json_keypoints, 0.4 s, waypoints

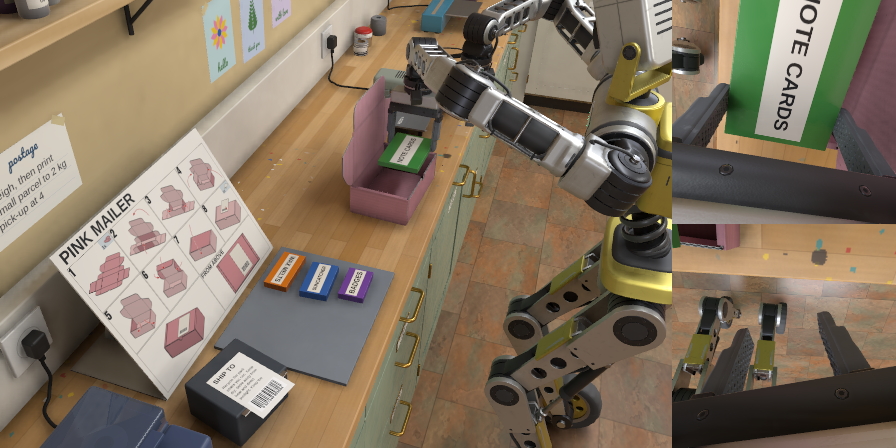R 376 -154 152, 0 0 -100, 33 -94 0, 60. L 476 -29 122, 0 14 -99, 100 -1 0, 92. Base. Camera 132 1244 862, 31 -74 -60, -92 -39 0
{"right": {"points": [375.9, -154.2, 272.1, 362.9, -116.5, 152.1, 389.6, -191.6, 152.1]}, "left": {"points": [476.5, -45.8, 240.6, 532.6, -29.3, 121.7, 420.2, -28.7, 121.8]}, "base": [0.0, 0.0, 0.000]}

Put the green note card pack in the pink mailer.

{"right": {"points": [376.3, -154.1, 271.7, 363.3, -116.4, 151.8, 389.9, -191.5, 151.7]}, "left": {"points": [497.7, -29.2, 191.0, 550.0, -12.6, 72.1, 445.4, -12.1, 72.3]}}
